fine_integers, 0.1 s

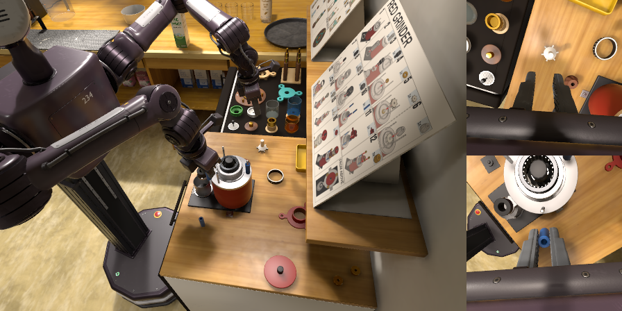R 472 45 229, 5 20 -98, 97 -26 -1, 14. L 488 371 196, 15 8 -99, 50 -87 1, 23. Base. Camera 778 -349 856, -32 57 -76, 91 41 -7
47178,4479,22870,-23820,-18237,-2454,1366,48846,37139,19594,-29897,-7946,-2595,2276,0,0,0

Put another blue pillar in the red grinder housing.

47713,6851,24499,-23818,-18244,-2492,0,48859,37111,19591,-29899,-7943,-2591,2276,6,17,4
